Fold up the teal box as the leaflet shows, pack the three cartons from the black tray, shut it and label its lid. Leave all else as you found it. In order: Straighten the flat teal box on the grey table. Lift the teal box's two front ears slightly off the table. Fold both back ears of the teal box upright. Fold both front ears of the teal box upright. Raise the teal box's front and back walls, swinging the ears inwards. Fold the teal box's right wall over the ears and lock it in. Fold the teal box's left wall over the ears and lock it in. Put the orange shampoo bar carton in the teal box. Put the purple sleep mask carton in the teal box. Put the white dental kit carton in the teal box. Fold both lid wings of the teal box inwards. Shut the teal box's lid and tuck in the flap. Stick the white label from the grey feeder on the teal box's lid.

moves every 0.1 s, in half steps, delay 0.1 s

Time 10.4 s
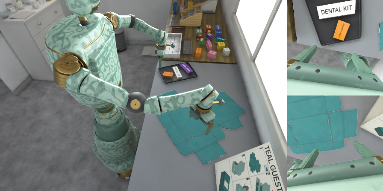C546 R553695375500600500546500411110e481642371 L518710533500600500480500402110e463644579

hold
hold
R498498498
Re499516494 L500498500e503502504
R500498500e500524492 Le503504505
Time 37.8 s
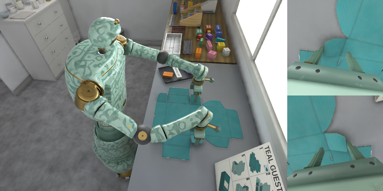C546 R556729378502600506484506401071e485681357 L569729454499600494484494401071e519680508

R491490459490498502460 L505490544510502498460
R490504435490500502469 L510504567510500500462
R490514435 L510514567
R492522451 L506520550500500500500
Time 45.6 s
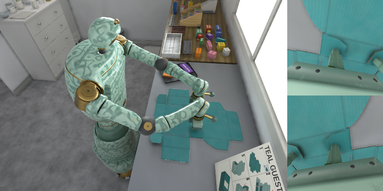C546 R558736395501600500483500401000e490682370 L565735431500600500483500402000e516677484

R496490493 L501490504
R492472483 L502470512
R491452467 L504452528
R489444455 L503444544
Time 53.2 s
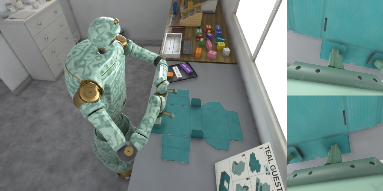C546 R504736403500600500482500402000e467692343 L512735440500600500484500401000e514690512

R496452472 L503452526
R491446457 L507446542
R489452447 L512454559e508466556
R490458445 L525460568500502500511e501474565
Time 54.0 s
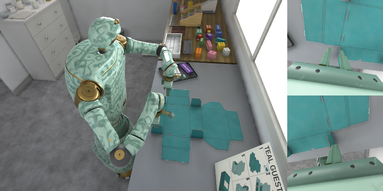C546 R502715390501600500482500402000e463676330 L528717456500600500471500404026e518678527

R510482606497500495500e585490572 L593478485500562500500
R511492618498500492500e584498589 L574490480500566498512
R508498623498500490500e580498598 L561498477500570498500e502508453
R505500620498500490500e569494602 L554500476500568498513e503502454
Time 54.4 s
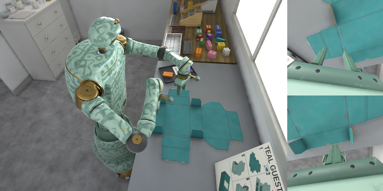C546 R504711413506600498482500402000e479673344 L546713453499600500431499428051e519678518

R494504618500500490500e556496603 L554500474500568498500e505494454
R484508616500500492500e544500603 L554500474500568498513e501498449
R474512610500500492500e536500603 L556500474499568496500
R469518603500500492500e525504599 L554500474497568496510
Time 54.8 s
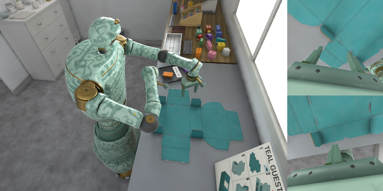C546 R503712438513599497482499402000e493671366 L558713448499600501405499470077e520677507

R474532579501500494500e508522578 L550512477500564498500
R483548555501500496500e495542552 L544526478500556498500
R494558528e485556524 L527544484500534498500
R500558508e478558503 L511556494499514496500
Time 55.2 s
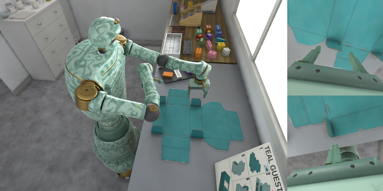C546 R498720453517598496482499402000e495675384 L568717443499600500401499513087e518677494

R500546502 L502554500
R500530500502500498500 L500540500
R500514500 L500520498
L500506498
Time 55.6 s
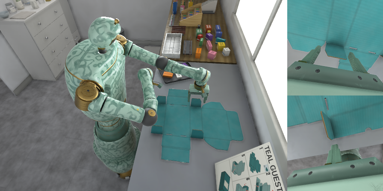C546 R498729454518598497482500402000e492684384 L569727443500600500401500516087e516681492

R500500500
hold
R502500500 L496500501
R513500495500498500500 L484502501
R523500491 L474502501
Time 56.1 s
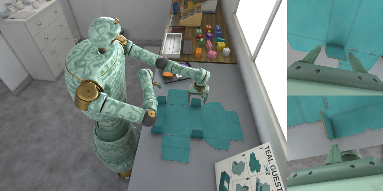C546 R499730454518598497482500402000e491685384 L569727443500600500401500516087e516681492

R521500494500498500500 L478502501
R516500497 L484500501
R510496498500500498500 L488496501
R510492498499500496500 L490494502
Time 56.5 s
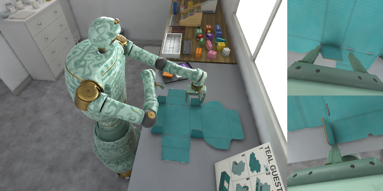C546 R503730452517598497484500401000e491685383 L565727443501600500401501516089e515685495

R514486497498500492500 L486490503
R520482496498500488500 L480486502
R527476494497502486500e506490499 L474482503
R537474492497502484500 L470480502
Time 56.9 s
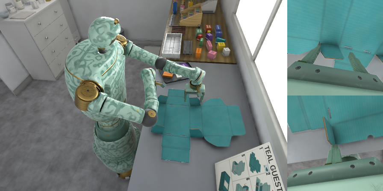C546 R504727452521598497484500401000e492683383 L563725444502600500401502516089e515685498

R547476490496500482500 L468482505
R555480488498500480500 L468484505501502506488
R561488487498502480500 L468490505
R565494486496502480500 L466496503501500504485
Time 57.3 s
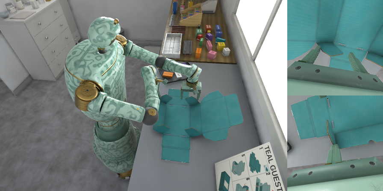C546 R512721451531595496484501401000e493680382 L557720445502600499401502516079e516685502

R565500488496500480500e494514499 L466502505501500504500e505492525
R565502488496500482500e492520500 L466508505501500506486e508488527
R563510489496502482500 L470514504e505496522
R555516490497502484500 L477516505501500504489
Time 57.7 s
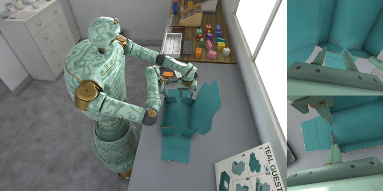C546 R525719449544590493484500401000e493681382 L550718445502600500401502516051e517683507

R535516493 L486514503
R515512495 L494508501
R496506499500500500500
R480496502500500502500
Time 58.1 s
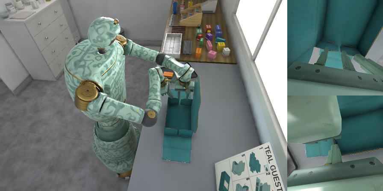C546 R531719448549587492484500401000e492683382 L547720446501600500401501516040e517684510

R462482504501500504500
R451472502499500506523 L500504500
R436466489501500512500
R426466467502500518530
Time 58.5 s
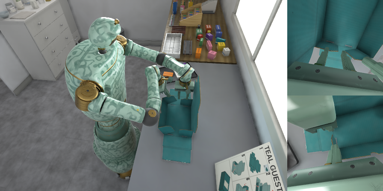C546 R525716448547588493484500401002e494680381 L547720446501600500401501516040e517684510

R434474428502500520500e495464426
R453482393502500518500e473482393
R471488371501500514500e453496375
R480490365501500512500e436504370 L500504500
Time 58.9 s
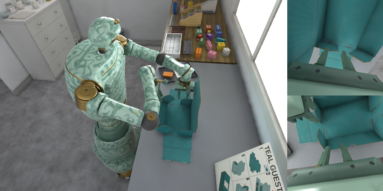C546 R512710434536593495484501401032e492672366 L547720446501600500401501516040e517684510

R483492361501500512500e420508374
R485494362501502512500e408506384
R488500374500502510500e404508404
R490506394500500508500e411510427
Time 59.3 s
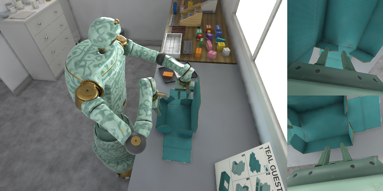C546 R508708405528596496484501401032e476674340 L547720446501600500401501516040e517684510

R492520434
R497528474
R499520496
hold
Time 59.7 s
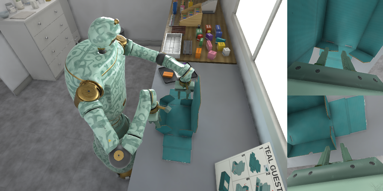C546 R506712390525597496484500401032e462678330 L547720446501600500401501516040e517684510

hold
R500500500
R500504500
R505518497500500492500
R509532496499502484500
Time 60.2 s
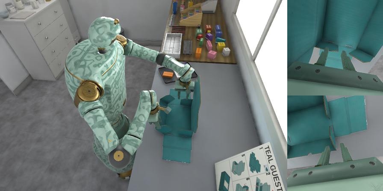C546 R506713390525597496484500401032e462678330 L547720446501600500401501516040e517684509

R509536494498502480500
R507530494496500480468
R505522497498500488500
R504512499
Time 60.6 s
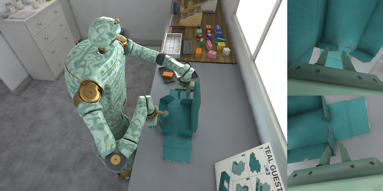C546 R508720389537593494483500401012e456686330 L547720446501600500401501516040e517684510

R504508499
hold
R510508500502500510500
R518508498505500523500
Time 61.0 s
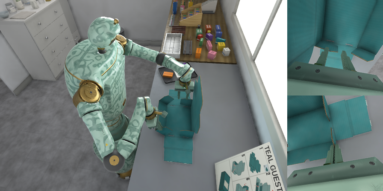C546 R508721389538592493483500401002e455687330 L547720446501600500401501516040e517684509

R530510496507502543500
R538512496510502559500e568474531
R544518495512500569500e575474544
R542524495512500569500e575474554
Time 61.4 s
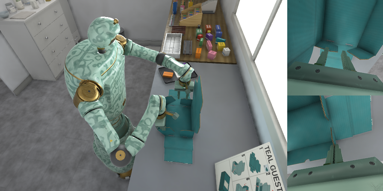C546 R513720388509600498483499401002e465681334 L547720446501600500401501516040e517684509

R534526497510500557500 L506504499
R522526499509500541500 L504504499500502502508
R511524502505502522500 L492506500
R502518502501502506500 L478510505500500502520
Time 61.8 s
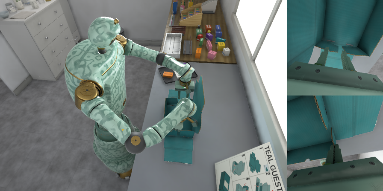C546 R521722387465594506484500401002e480674344 L547719446501600500401501517046e517684509

L477512505
L480518504
L486522501
R496514501500500498520 L490524500
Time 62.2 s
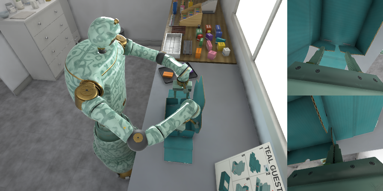C546 R522722387462592506483500401002e481673346 L544720447501600500401501517064e517684512

L494524499
hold
hold
hold
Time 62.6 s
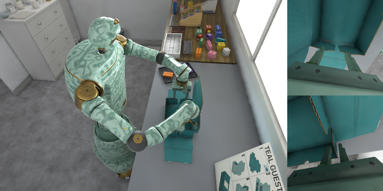C546 R521724387463593506483500401022e480675346 L543720447500600499401501517064e517684512

R502492500500500490500
R500482500497500478503
R500468498495500464500
R504460489492500455523e461504461
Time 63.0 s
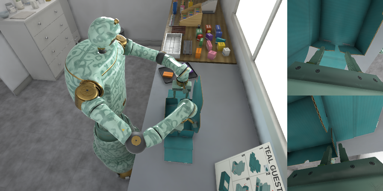C546 R521722387470595505483500401025e478675343 L543720447500600500401500517064e517684512

R510466453494500460500e454508459
R519484416496502472511e448512458
R526516399501502485500e448526468
R528544400505500493508
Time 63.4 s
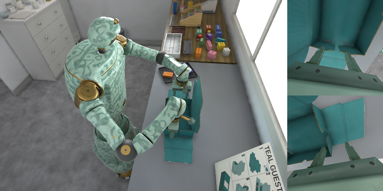C546 R523716377498600501483501401059e468676334 L543720447500600500401500517064e517684512

R526558409507500496500
R522556420508500498503
R516542441
R511528463502500500500
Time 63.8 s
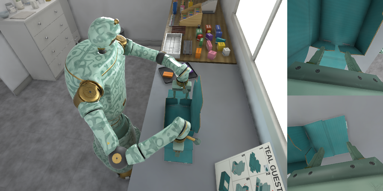C546 R528726358501600506483506402070e460684331 L543720447500600500401500517064e517684512

R507514484
hold
hold
hold
hold
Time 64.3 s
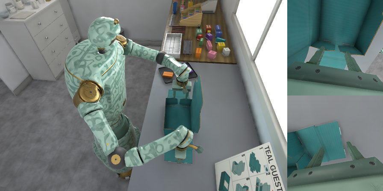C546 R529730353501600507483507402070e459685332 L543720447500600500401500517064e517684512

hold
R502502500
hold
R502500500
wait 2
R506510501500496500500
R511522502500492500500
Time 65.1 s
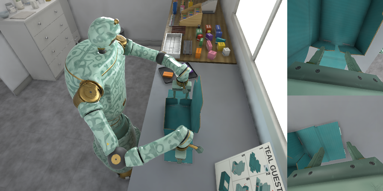C546 R529730353501600507483507402070e459685332 L543720447500600500401500517064e517684512

R509532502500492500500
R505536503
R502532502500500498500
R503524504
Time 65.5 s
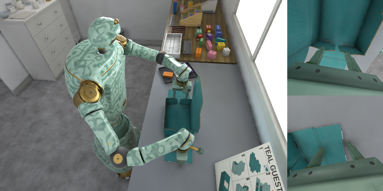C546 R531737353501600507487507401070e460688334 L543720447500600500401500517064e517684512

R504512507
R503512514
R504510520
R503510524
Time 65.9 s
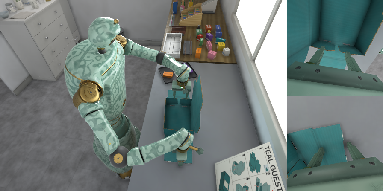C546 R531738353501600504487504401072e460689335 L543720447500600500401500517064e517684512

R503508522
R503506516
R502500512
R502492510
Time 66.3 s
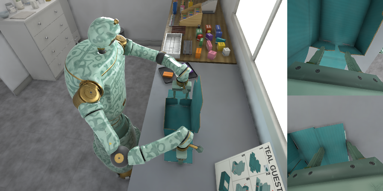C546 R531738356501600504487504401071e461689336 L543720446500600500401500517064e517684512

R502480508
R502466510
R501456514e508486498
R502450518
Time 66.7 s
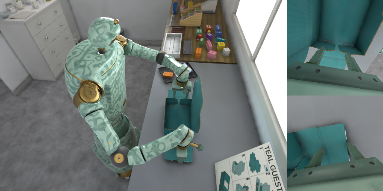C546 R531733356502600505487506401071e461688335 L543720446500600500401500517064e517684512

R503450524
R502454520502500502460
R499468486495500503460
R495490448488498502460
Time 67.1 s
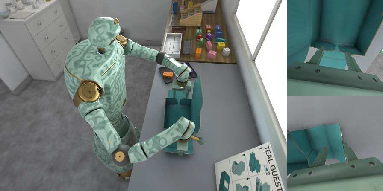C546 R531722358501600505487505401035e464683334 L543720446500600500401500517064e517684512

R492518424492500500469
R493544426
R496560450500500500500
R499564478
